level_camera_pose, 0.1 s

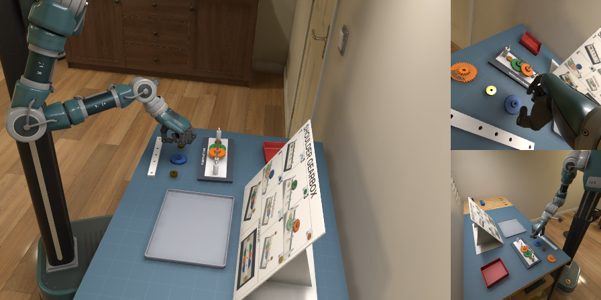R -103 737 1089, 0 100 0, 100 0 -4, 17, tips 17 24 106, 17 70 108, 6 44 74, -10 40 66, -22 39 60. Base. Camera 801, 4 57 82, 100 -7 0
R474684522500600500600500496017t500500500i500500500m500500500r500500500l500500500 B500500500

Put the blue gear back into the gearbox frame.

R474692522499600500600501496018
